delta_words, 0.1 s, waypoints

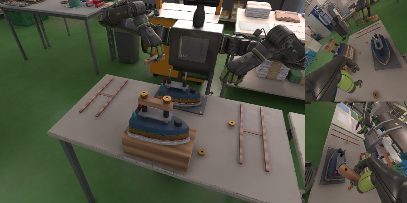R 9 433 850, 0 100 -1, 65 -1 -76, 23, tips 15 29 124, 23 67 125, 6 67 125, -10 43 56, -22 42 51. L 315 444 650, -1 100 5, 100 0 7, 29, tips 15 -25 124, 23 -68 125, 6 -69 126, -10 -40 66, -21 -39 59. Base. Camera 667, 0 64 77, 100 0 0

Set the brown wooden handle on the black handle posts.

R right 39 up 5 near 12 cw 21 close 15t501519494i499490497m500492497r500499500l500500500 L right 1 tipaway 0 close 1t500500500i500499500m500500500r500500500l500499499 B499499500
